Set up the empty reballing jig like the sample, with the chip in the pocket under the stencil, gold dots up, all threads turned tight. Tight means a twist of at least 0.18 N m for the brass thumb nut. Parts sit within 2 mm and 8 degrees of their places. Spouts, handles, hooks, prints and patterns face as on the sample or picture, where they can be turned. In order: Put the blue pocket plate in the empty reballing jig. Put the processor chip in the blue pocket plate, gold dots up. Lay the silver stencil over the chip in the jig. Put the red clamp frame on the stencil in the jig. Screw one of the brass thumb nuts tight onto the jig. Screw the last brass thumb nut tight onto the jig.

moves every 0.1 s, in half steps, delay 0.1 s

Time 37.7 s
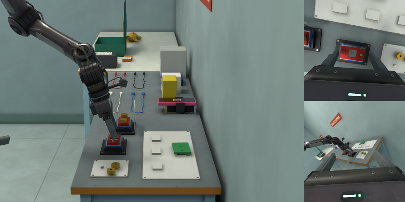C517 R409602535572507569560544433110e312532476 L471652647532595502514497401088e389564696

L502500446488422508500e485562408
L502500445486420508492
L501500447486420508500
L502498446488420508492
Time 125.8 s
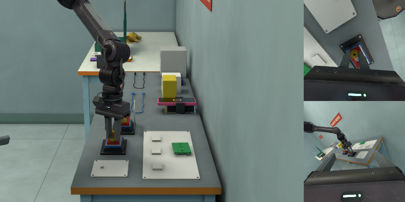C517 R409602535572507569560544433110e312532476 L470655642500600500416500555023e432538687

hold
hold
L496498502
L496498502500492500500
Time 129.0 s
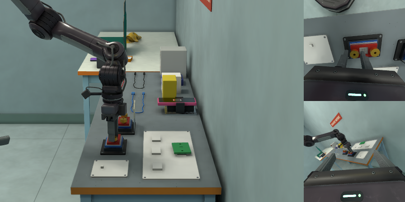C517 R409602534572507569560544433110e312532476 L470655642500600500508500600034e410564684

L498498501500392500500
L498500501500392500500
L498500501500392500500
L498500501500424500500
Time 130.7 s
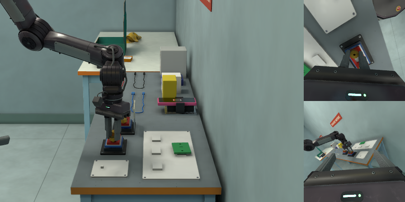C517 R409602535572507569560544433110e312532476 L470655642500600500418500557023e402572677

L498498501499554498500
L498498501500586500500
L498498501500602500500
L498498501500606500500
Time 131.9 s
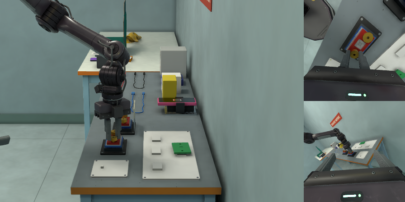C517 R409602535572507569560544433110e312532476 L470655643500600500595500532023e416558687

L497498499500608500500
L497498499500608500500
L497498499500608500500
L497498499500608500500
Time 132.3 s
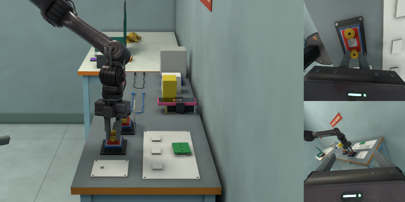C517 R409602535572507569560544433110e312532476 L470655643500600500593500462023e419554688

L497498499500608500500
L497498499500606500500
L497498499500608500500
L497498499500608500500
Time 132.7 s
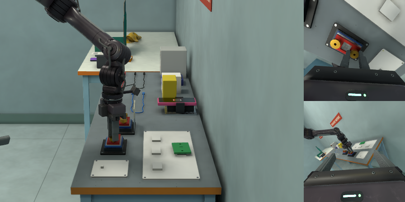C517 R409602535572507569560544433110e312532476 L470655643500600500526500403023e424549689

L497498499500608500500
L497498499500606500500
L497498499500574500500
L497498499500532500500
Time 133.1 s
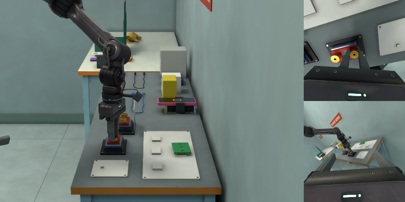C517 R409602535572507569560544433110e312532476 L470655642500600500456500410023e426546689

hold
hold
L497498499500512500500
L497498499500530500500
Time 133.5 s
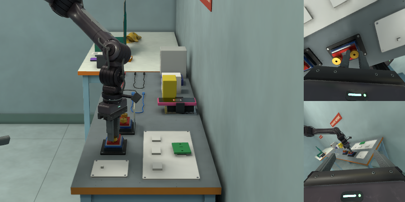C517 R409602535572507569560544433110e312532476 L470655642500600500452500412023e427546689

L497498499500556500500
L497498499500578500500
L497498499500588500500
L497498499500592500500
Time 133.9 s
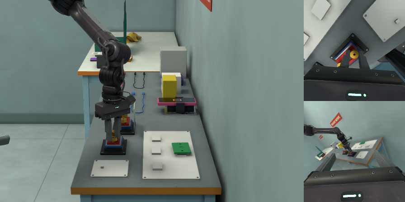C517 R409602535572507569560544433110e312532476 L470655642500600500418500442024e428544689

L498496501500594500500
L496498502500594500500
L498498501500592500500
L498498501500588500500
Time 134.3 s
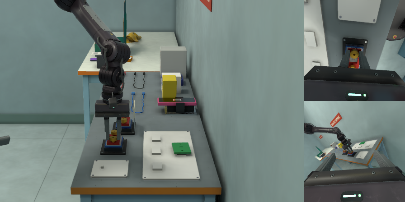C517 R409602534572507569560544433110e312532476 L470655642500600500400500508024e431541688

L497498499500570500500
L497498499500552500500e514484492
L497498499500542500500e524472485
L499498498500540500500e539454474
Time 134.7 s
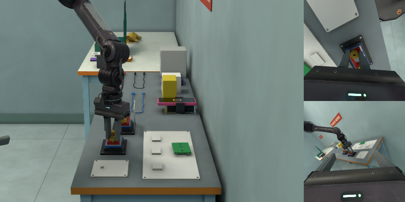C517 R409602535572507569560544433110e312532476 L469655642500600500417500556025e434536686

L499498503500534500500e541450469
hold
hold
hold
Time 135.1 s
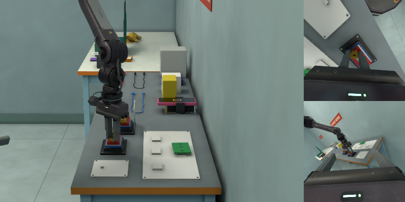C517 R409602534572507569560544433110e312532476 L469655642500600500427500568024e440530682

L501498502500500500532
hold
hold
hold
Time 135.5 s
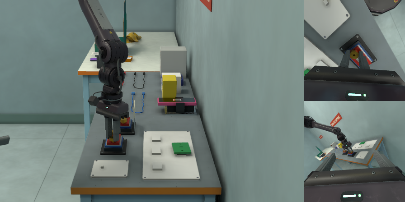C517 R409602535572507569560544433110e312532476 L469655642500600500427500569024e440530682

hold
L497498503
hold
hold
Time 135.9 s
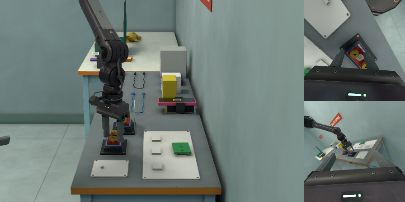C517 R409602534572507569560544433110e312532476 L470655642500600500427500568056e439529683

hold
L498484501
L496466500500498500500
L494458501499480498500
L490460502500456500500
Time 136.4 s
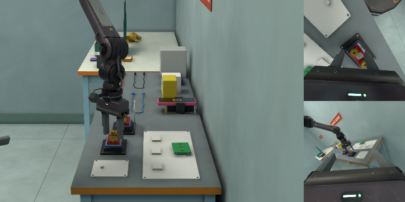C517 R409602534572507569560544433110e312532476 L469650642500600500425500566056e438526686

L489464500500436500500
L487472499500424500500
L485478500500418500500
L485478500500418500500e489498516
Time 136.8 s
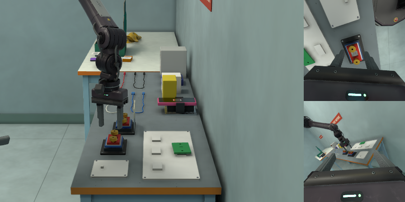C517 R409602535572507569560544433110e312532476 L467644642500600500404500529056e436526690

L485478500500418500500e492496512
L485476500500416500500
L483478501498416501500
L485478500500418500500
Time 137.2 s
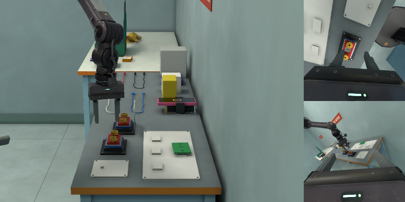C517 R409602534572507569560544433110e312532476 L464639642500600500406500467056e433525694

L485478500500418500500
L487476499500416500500
L485478500500418500500
L485480500500424500500
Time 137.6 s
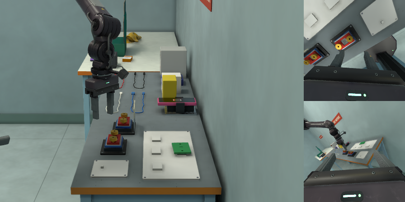C517 R409602535572507569560544433110e312532476 L461634642500600500443500418056e430526697

L490486502500450500500
L494494501500480500500
L498498501
hold
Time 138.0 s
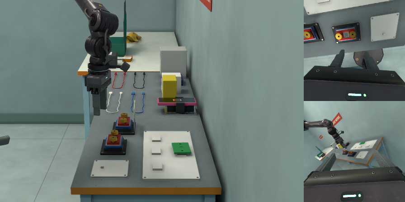C517 R409602535572507569560544433110e312532476 L459631642500600500478500402056e428526699

hold
hold
hold
hold
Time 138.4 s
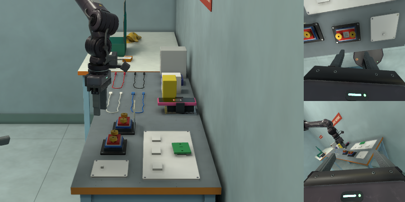C517 R409602534572507569560544433110e312532476 L459631642500600500478500402056e428526699

hold
hold
hold
hold
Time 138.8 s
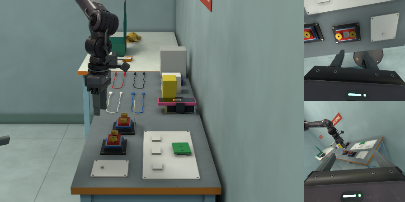C517 R409602535572507569560544433110e312532476 L459631642500600500478500402056e428526699

done
